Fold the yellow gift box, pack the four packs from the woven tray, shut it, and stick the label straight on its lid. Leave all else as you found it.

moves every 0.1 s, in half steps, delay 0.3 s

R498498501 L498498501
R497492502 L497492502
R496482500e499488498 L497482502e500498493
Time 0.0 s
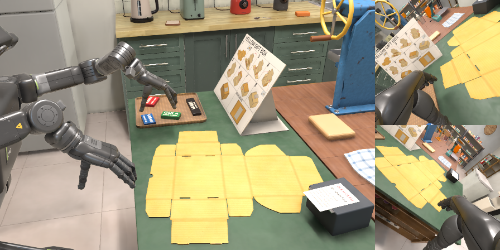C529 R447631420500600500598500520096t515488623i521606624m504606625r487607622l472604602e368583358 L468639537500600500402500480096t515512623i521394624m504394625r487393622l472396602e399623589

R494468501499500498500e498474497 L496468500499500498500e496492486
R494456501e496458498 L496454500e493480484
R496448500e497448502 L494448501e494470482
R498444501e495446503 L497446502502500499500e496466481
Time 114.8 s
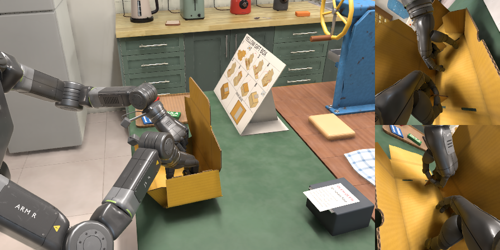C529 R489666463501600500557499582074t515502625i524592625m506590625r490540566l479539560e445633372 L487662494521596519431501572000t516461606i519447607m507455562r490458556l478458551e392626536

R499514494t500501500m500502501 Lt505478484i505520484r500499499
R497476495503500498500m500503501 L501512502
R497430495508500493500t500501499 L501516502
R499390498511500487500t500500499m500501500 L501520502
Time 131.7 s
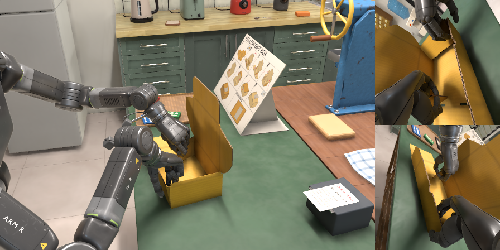C529 R480656446511599489545505589037t515521624i524572625m506573626r490540566l478539560e443633359 L488662494522596519431502572000t516462605i519447606m507454561r490457555l478458551e393627535

R515502502498496501500
R515502502498510501500
R513502502498522501500m500498499
R510502501498526501500t500502500
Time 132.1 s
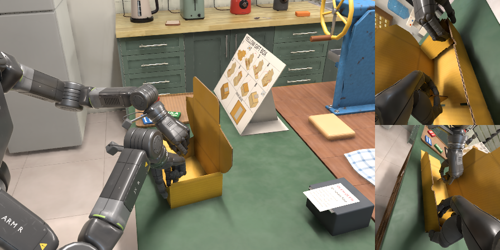C529 R481656445511599491529506595037t515521624i524572625m506574626r490540566l478539560e445631357 L488662494522596519431502572000t516462605i519447606m507454561r490457555l478458551e393627535

R509502499497528502500t500503500
R511504498497526502500m499497500 L492540502
R510504497495524503500
R510504497495524503500
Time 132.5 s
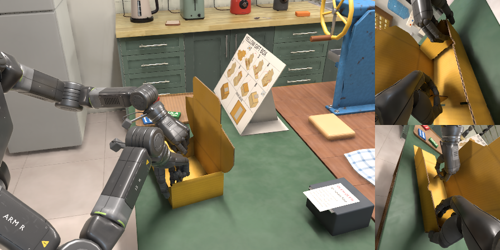C529 R483656445510599488541507591039t515519624i524572625m507574625r490540566l478539560e445632359 L488662495522596519431502572000t516462605i519447606m507454561r490457555l478458550e393627535

R510504497495524503500t500499500m499495499
R509504495495516503500m499494499
hold
Rm498493498
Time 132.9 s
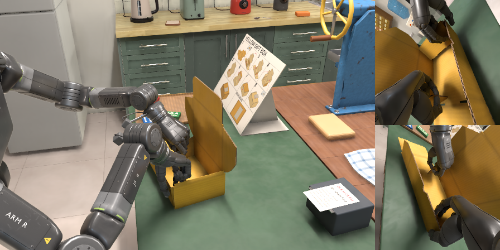C529 R484656445505599485556510582037t515522624i524572625m507575626r490540566l478539560e445632363 L488662495522596519431502572000t516462605i519448606m507454561r490457555l478458550e393627535

Rm498492498
R506504494500498500500m498491498
R506504490500486500500
R505504485503474501500m498490497
R507504484504466502500
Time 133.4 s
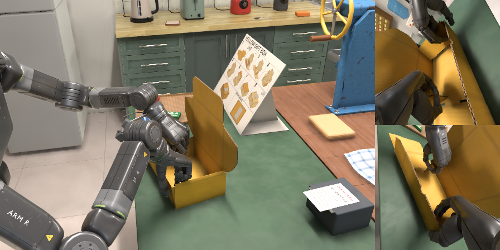C529 R485656445503598483561512578038t515521624i524572625m507576626r490540566l478539560e445632364 L488662494522596519431502572000t516462605i519448606m507454561r490457555l478458550e393627535

R507504484505464504500m499489497
R510502485505462504500m499489497
R511502487505462504500
R516504488506462506500m499489497
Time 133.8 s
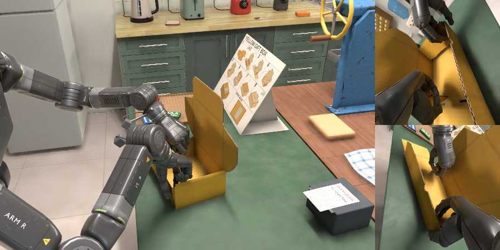C529 R485657444506599486547509588038t515521624i524572625m506575626r490540566l478539560e446631360 L488662494522596519431502572000t516462605i519448606m507454561r490457555l478458550e393627535

R520504490506462506500
R524502493503460505500m500490497
R523502496503462505500m500490497
R521502499503468505500
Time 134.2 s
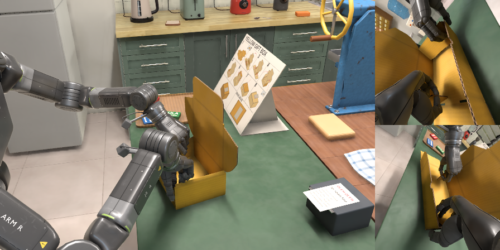C529 R486657442506600493520506598037t515521624i524572625m506573625r490540566l478539560e447629356 L488662494522596519431502572000t516462605i519448606m507454561r490457555l478458550e393627535

R519502500503474505500m500493498
R518502499502478503500
R518502499502480503500m500496498
R520502502503474505500m500497499
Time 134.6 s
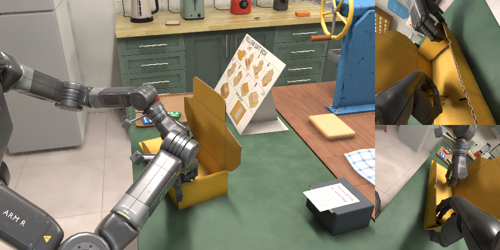C529 R490657442504600497494503600035t515521624i524572625m506569625r490540566l478539560e450626358 L488662494522596519431502572000t516462605i519448606m507454561r490457555l478458550e393627535

R523502503503468505500m500498499
R517502501500478504500m500499500r500500501
R508502502499490503500m500500501
Rm500501500
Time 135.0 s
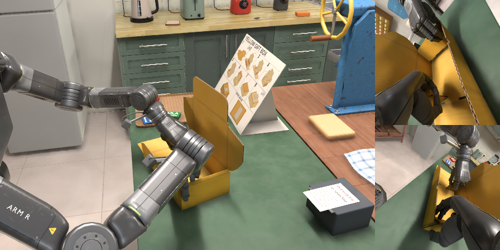C529 R492657442502600499477501597034t515521624i524572625m506567624r490540566l478539560e453623362 L488662494522596520431502572000t516462605i519448606m507454561r490457555l478458550e393627535

Rm500502500
Rt500503500i500498500m500500501
R507502503504496502500t500505500i500496500m500502501
R508502505507492503500t500505500m500502501
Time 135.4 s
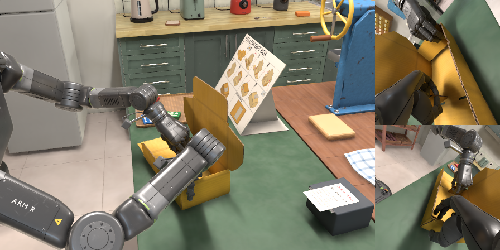C529 R494656442500600500467500594034t515521624i524572625m506568624r490540566l478539560e455621365 L488662494522596519431502572000t516462605i519448606m507454561r490457555l478458550e393627535

R508502505509492504500t500505500i500496500
R506502506509492504500t500504500i500496500
R505502504508494505500t500504500i500501500
R505502501507498503500t500501500
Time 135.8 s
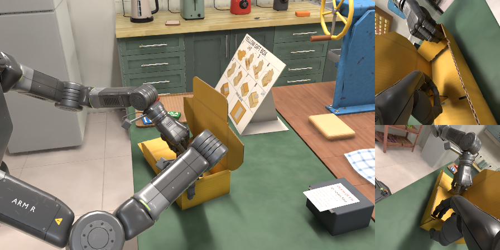C529 R494656442499600502464498593030t515525624i524569625m506571625r490540566l478539560e455621366 L488662494522596519431502572000t516462605i519448606m507454561r490457555l478458550e393627535

R505502501507500503500t501516495i499492498m500492497r500500499l501500499 L496530505500500504500
R505504501507500503500t503531487i497482495m499484494r500500497l501500497 L496520505
R504504502508500505500t505542478i497476491m499479491 L499508503499500503500
R503502501508500505500i497479492m499484493r500500497l501500497 L500500500
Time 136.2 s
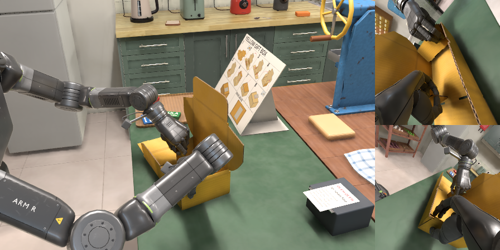C529 R495656443496600508461491592028t515528625i524569625m506571625r490540566l478539560e455621367 L488662494522596519431502572000t516462605i519448606m507454561r490457555l478458550e393627535

R500500500508500505500i497480493m499484494r500500497l501501497 L498498501500500500500
R498500501507500503500t504537480r500501497
R497500499509502504500t504536481i498481493m500486494l500500498
R497498499508502505500t504536480i498482492m500486493r500501498l500500498
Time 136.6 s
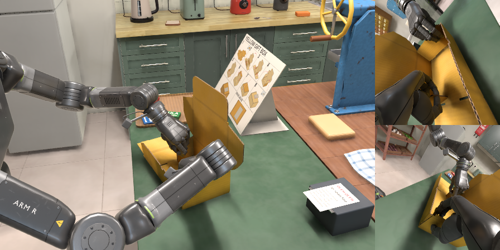C529 R496657443494599513461486591013t516534623i524562624m506563623r490541562l479539557e454622366 L488662494521596520431501572000t516461606i519447607m507454562r490457555l478458551e393626536

R497498499505502504500t504535481i498483493m500487494r500501498l500500498 L498500497i505520484
Rr500501498l500501498
Ri497483492m499486493r500500498
Rr500500498l500501499
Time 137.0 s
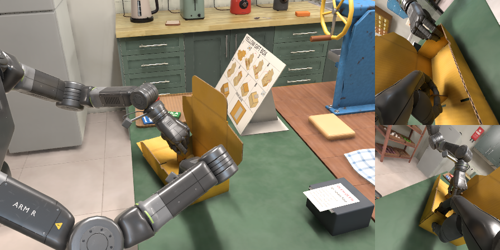C529 R496657443493598518461481590003t516540621i524557624m506559623r490543560l479540554e453623366 L488662495522596520431501572000t516461606i519447607m507455562r490457555l478458551e393626536

R498500501498500501500t502530483i495485493m498487493l500501499 Lt505478484i505518485
R498506504488500495500t501524489i496488495m499490496 Lt504482488i503515489
R497512507473500490500t500520491i498489495m499493496l500501499 Lt504484490i503513491
R497520507466500485500t500516493i499490496m500494497r500499499 Lt503486491i502512492
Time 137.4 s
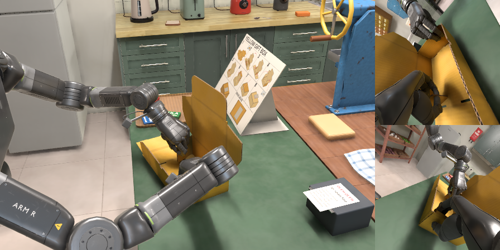C529 R496657443492598518461480590003t517541622i525558624m507559623r490544558l478541552e453623366 L488662495522596520431501572000t516461606i519447607m507455562r490457555l478458551e393626536

R497526507465500488500t500514495i499492497m500495498r500499499 Lt503487492i502510493
R498530504474500492500t499513495i499494498m500497499 Lt503488493i502509494
R499532498484500496500t501514495i499495498 Lt502489494
R498532497489500497500t501514495i499496499 Lt502490494i502508494
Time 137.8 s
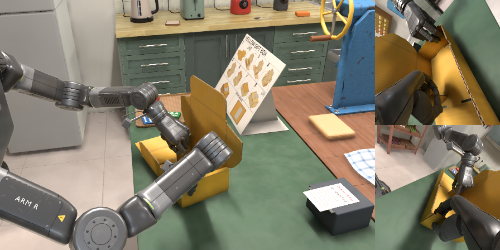C529 R496658443501600501460499592004t516539622i523557624m506559623r490544556l478542551e455620368 L487662495522596520431501572000t516462606i520448607m507455562r490457555l478458551e393626536

R498536497490500499500i499497499m500499500 Li502508495
R499538494488500500500t501513495
R499540494488502500500 Lt502490495
R499540494
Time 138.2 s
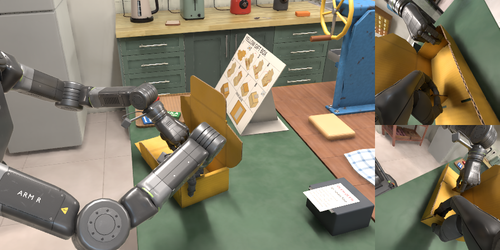C529 R496658444506599491460510591005t516538623i523557624m506558622r490543554l478542550e457618370 L487662495522596520431501572000t516462606i519447607m507455562r490457555l478458551e393626536

Rt501513496 Lt502491495
Li502507495
hold
hold
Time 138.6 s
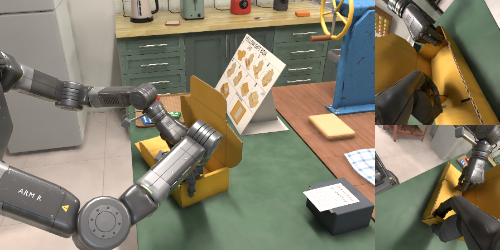C529 R496659444509599487461515591006t516536623i523556623m506558622r490543553l478542550e457618371 L487662495522596520431501572000t516462606i519447607m507455562r490457555l478458551e393626536

hold
R501528490504500511500t503525489i499493497m500495497r500500504l501500501 L502500496500500500500t503485490i499512491m500501501r500500501l501500501
R503520489515498517500t505538479i498486494m499488494 Lt504477484i500518485
R503514489520498518500t506539478m499488494 Lt505477483i501519484m500500501
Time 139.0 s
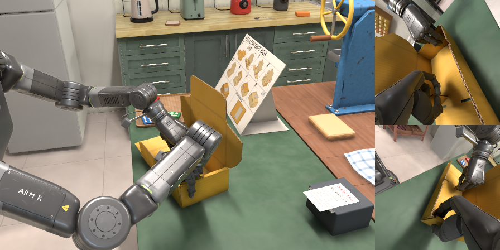C529 R496660444509599487461515591006t515536623i522555623m506558622r490543553l478542550e457618371 L487662495522596520431501572000t517462606i523448607m507455562r490457555l478458551e393626536

R504510491522500517500t506541476i498485493m499488494r499500502 Lt506476483i504521483
R505510492515502514500 L502502499
R501512495
R498512497503502510500t506543475i496487494l500500499
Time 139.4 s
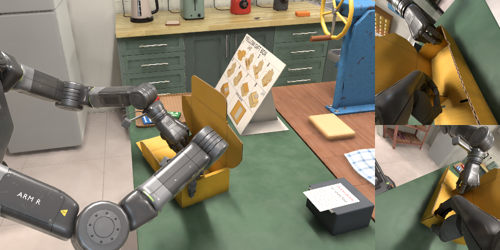C529 R496659444503600499457503590004t515536624i523554623m505555621r490544555l478542551e456619370 L487662495522596519430501572000t515461606i519447607m507455563r490457556l479458551e393626536

R498510497503502510500
R498510497503504510500
Rt507543475m501491495
R498516497496502505500
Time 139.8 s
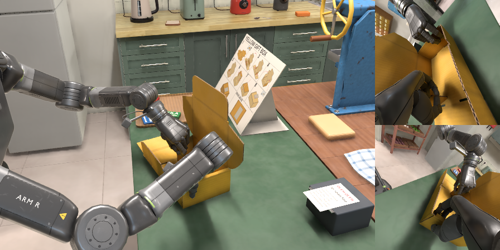C529 R496659444501600504457497590003t515535624i524552623m504554621r490544556l478542551e455620369 L488662495522596519430501572000t515461606i520448607m507455563r490457556l479458551e393626536

R498520497489502502500i496487493
R498524497484504500500
R496528498483504499500
R496534498482502497500t506542476m500490494
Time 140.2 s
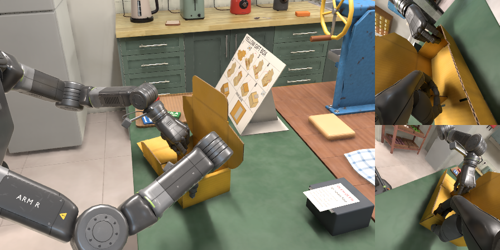C529 R496659444501600503456498590003t515535624i524552623m505554621r490544555l478542550e455620369 L488662495522596519430501572000t515461606i520448607m507455563r490457556l479458551e393626536

R497536495483502499500
R497536495487502501500
hold
hold
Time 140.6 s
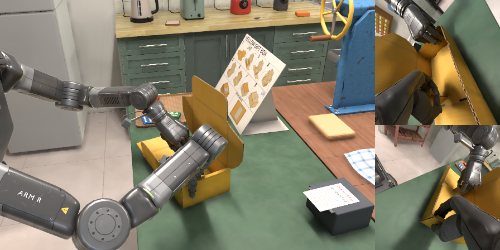C529 R496659444507599492458511590003t515536624i521553623m506554621r490543554l478542550e456619371 L487662495522596519430501572000t515461606i520448608m507455563r490457556l479458551e392626536

R498536492495500503500t506539478i499488494m498491496e497504499
Rt505533484i500492496m499495498
R498540492492502502500t504526489i500495498m499498500
R498540492492502502500t503522492i499497500m500500501
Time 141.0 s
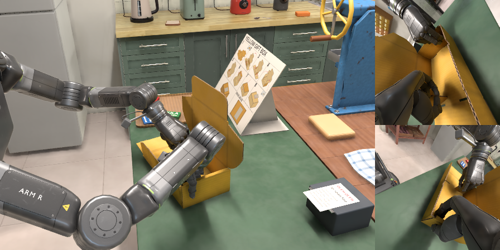C529 R496659444507599488458514590003t515535624i521553622m507554620r490543554l478542550e457618372 L487662495522596519430501572000t515461606i520448608m507455563r490457556l479458551e392626536

R498540492t502519493i499498500m500501501
R498540492t502517494i500499500m500501501
R498540492496500505500t502515495i500499500m500502501
Rt502514496
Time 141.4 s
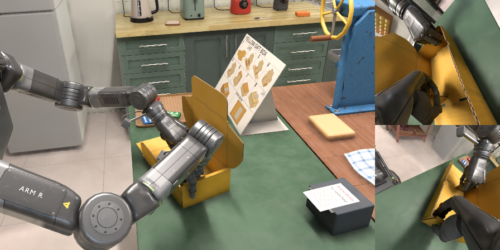C529 R496660444509599486459517590004t515535624i523554623m506555621r490543554l478542550e458617372 L487662495522596519430501572000t515461606i520448608m507455563r490457556l479458551e392626536

Ri499500500
Rt501514496m500501501
Rt501514496
Rt501513496i501500500
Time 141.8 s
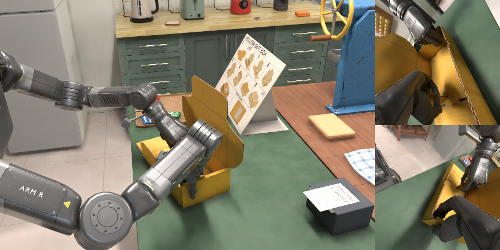C529 R496660444510598485458518589007t515534624i523554623m506557622r490543552l478542550e458617372 L487662495522596519430501572000t515461606i520448608m507455563r490457556l479458551e392626536

Rt502515495i501499500
R498536489t502518494i500498499m500498499
R498538489497502507500
R497540490494502506500
R497540490
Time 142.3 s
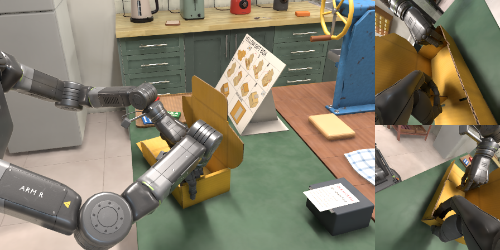C529 R496661444510598485458518589008t515534624i523555624m506558623r490543552l478542550e457617372 L487662495522596519430501572000t515461606i520448608m507455563r490457556l479458551e392626536

R497542490495502508500
R498542489495502508500
hold
hold
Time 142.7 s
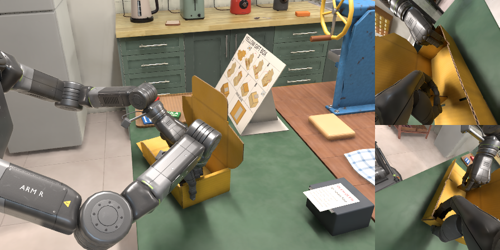C529 R496661444512598483458520589007t515533624i522554623m506556622r490542552l478542550e458617373 L487662495522596519430501572000t515461606i520448608m507455563r490457556l479458551e392626536

Rt503529488i499493498m500495498r500500505l501500501
Rt506542477i498487494m499489494
Rt506543476i498486494m499489494
R497538488t506544475i497486493m499489494r500501505
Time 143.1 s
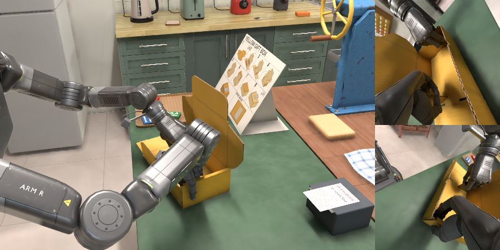C529 R496661444512598482458522588006t515533624i522554623m506556622r490542551l478542550e458617373 L487662495522596519430502572000t515461606i520448607m507455563r490457556l479458551e392626536

hold
hold
hold
hold
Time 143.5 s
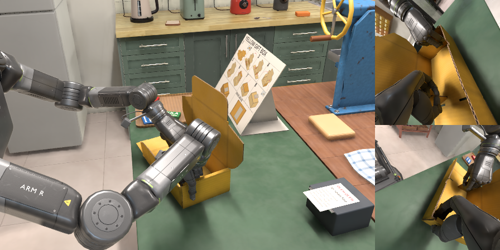C529 R496661444512598482458522588004t514534624i519552622m504553621r490542551l478542551e458617373 L487662495522596519430502572000t515461606i520448607m507455563r490457556l479458551e392626536

Rt506539481i503490496m502493496r500501504
Rt505532486i504493498m503496498
Rt504524491i504497499m502500500
Rt503520494i502499500m501502501
R498540489t502517495i501500500m500503501
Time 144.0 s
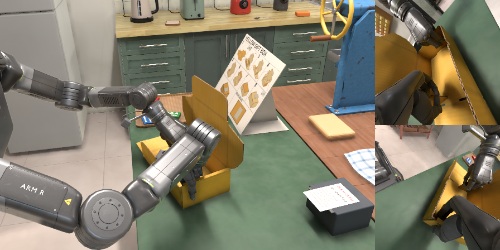C529 R496661444511598481458522588004t514534624i518552622m503553621r490543551l478542551e458617373 L487662495522596519430502572000t515461606i520448607m507455563r490457556l479458551e392626536

R498540489498504508500t501513497m500502501r499500502
Rt500505499m500499500r500500501
R499538487t500501500i499500500r500500501
Rt500501499i499501500m500500499r500500501
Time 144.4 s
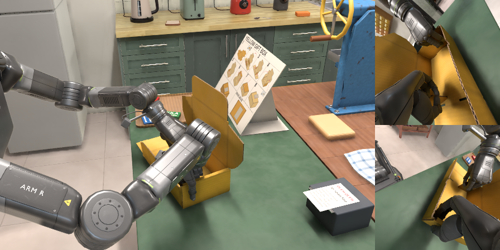C529 R496662444512598482458522588006t515533625i523553623m506555622r491543551l478542551e458617373 L487662495522596519430502572000t515461606i520448608m507455563r490457556l479458551e392626536

Rt501503499i500503500m500502500
Rt501504499i500503500m500503500
Rt501502499i501505501m500505501r500500503l500499501
Rm500502501r500500504
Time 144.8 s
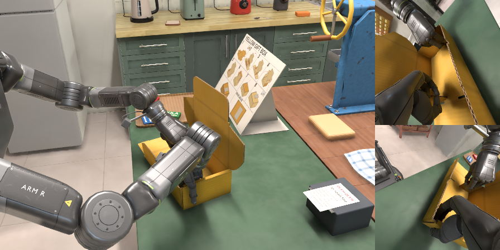C529 R496664444511598481458522588013t514526626i522553623m506554622r491542550l478542551e457617373 L487662495522596519431502572000t515461606i520448607m507455563r490457556l479458551e392626536

Rt502503498
Rt502504499r500499503 Lt508476482m500500499r500500499l500500499
Rt501504499r500498503
Rt501504500
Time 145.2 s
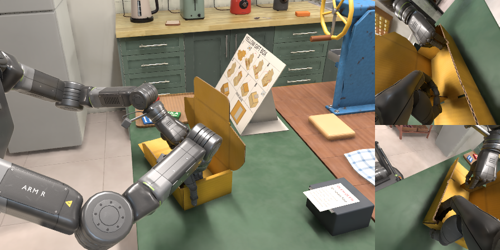C529 R496665444510598481458522588019t514524625i523558624m506559623r491543552l478541552e457618373 L487662494522596519431502572000t515461606i520448607m507455563r490457556l479458551e392626536

Rt501505500
hold
Rr499499501
hold
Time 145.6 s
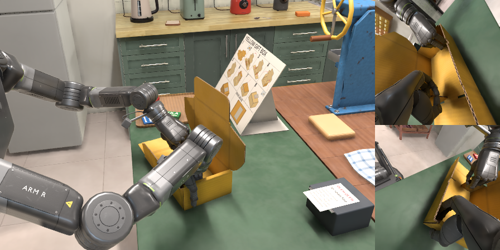C529 R496665444509598481458521588018t515525624i523558624m506558623r491542554l478541552e457618373 L488662494522596519431502572000t515461606i520448607m507455562r490457556l478458551e392626536

Rt501505499
Rr500498500
R501504497
R503500498498500501500
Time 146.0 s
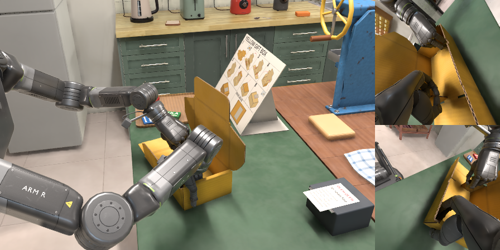C529 R496665443509598481458521588018t515526624i523558624m506558623r490542555l478541552e457618373 L488662494522596519431502572000t515461606i520448607m507455562r490457556l478458550e392626536

R505492497r500499499
R502484496t501506500
R501476495t501506499
R500474493503502501500t501507499
R505474492512504505500r500499498
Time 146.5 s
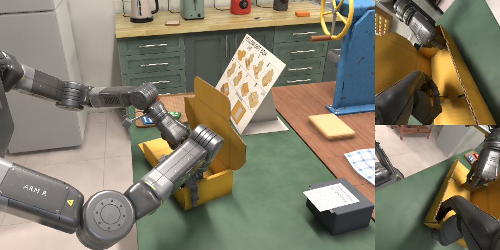C529 R497665444509598480458522588017t515526624i523558624m506558623r490541555l478541552e457617374 L488662495522596519431501572000t515461606i520448607m507455562r490457556l478458550e392626536

R508474490522504510500t502509498
R513474490529506513500t502511498
R513478490529506513500t502515497r500499497
R509484492521506508500t502519496r500499497
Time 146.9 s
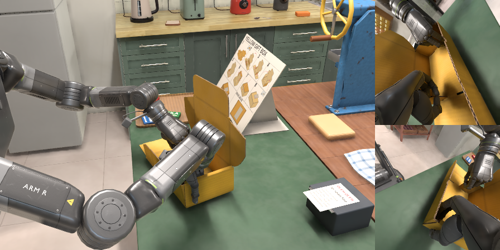C529 R497661443508598482458520589020t514523625i523559624m506558623r490542556l478541552e458616373 L488661494522596519431502572000t515461606i520448607m507455562r490457556l478458550e392626536

R504490495511504503500t503523496
Rt503525495r500499496
Rt502526495r500498495
Rt502524495i500506500m500506500r500497496l501500501
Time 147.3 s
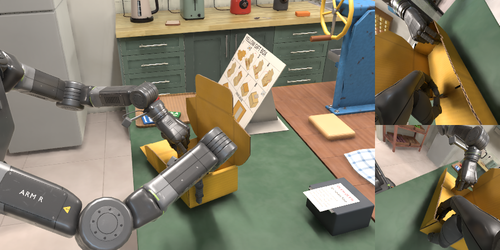C529 R499658442500600497458503591028t514515625i523559624m506558623r490543557l478541552e457617370 L488661494523595519431502573000t514462607i520448607m507455562r490456556l478458550e393626536

R502496499503504498500t502521496i500511501m500512502r500495500l501500502
R500500500500504496500t502522496i500511501m500511502r501493502l502497504
R500502500498504497500t502523496i501508501m500508502r500495505l501498504
R500504500496504498500r500497505l500499502
